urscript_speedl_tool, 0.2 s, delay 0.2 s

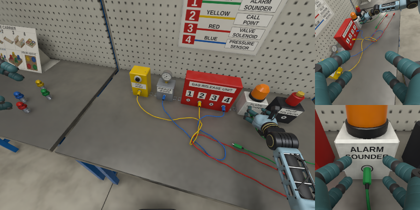R 489 522 419, 23 38 90, 97 0 -25, 45, tips 19 -31 131, 19 30 131, -19 33 131, -19 -33 131. L -307 177 208, 87 46 18, 0 36 -93, 51, tips 19 33 131, 19 -33 131, -19 -33 131, -19 33 131. Base. Head 0 48. Camera 1457, 0 74 67, 100 0 0

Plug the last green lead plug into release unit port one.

speedl(in_tool([-0.023, -0.049, -0.075, 0.49, -0.39, -0.37]), a=5) # right
rq_move(140) # right
set_thumb([0.000, 0.000, 0.000]) # right
set_index([0.000, 0.000, 0.000]) # right
set_middle([0.000, 0.000, 0.000]) # right
set_ring([0.000, 0.000, 0.000]) # right
speedl(in_tool([0.002, 0.001, 0.001, 0.00, 0.00, 0.00]), a=5) # left
rq_move(139) # left
set_thumb([0.000, 0.000, 0.000]) # left
set_index([0.000, 0.000, 0.000]) # left
set_middle([0.000, 0.000, 0.000]) # left
set_ring([0.000, 0.000, 0.000]) # left
set_base([0.000, 0.000, 0.00])
set_head([0.00, 0.00])
